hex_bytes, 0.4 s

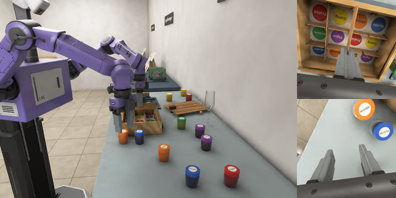R -96 325 680, 0 100 0, 63 0 77, 51. L -49 323 946, 0 100 0, -10 0 99, 2. Base. Camera 434, 0 30 95, 100 1 0

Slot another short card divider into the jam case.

80080080080080080074B7FF7F885E7FB80581FFFF800800800
